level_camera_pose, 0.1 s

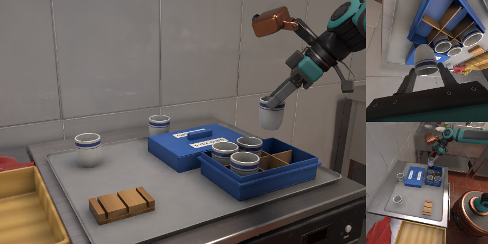R 210 201 811, -63 75 20, -30 0 -96, 55. Camera 1211, 0 30 95, 100 -2 0
R552550453437575520470500404055

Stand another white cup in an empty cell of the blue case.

R554552449437575517473499404051
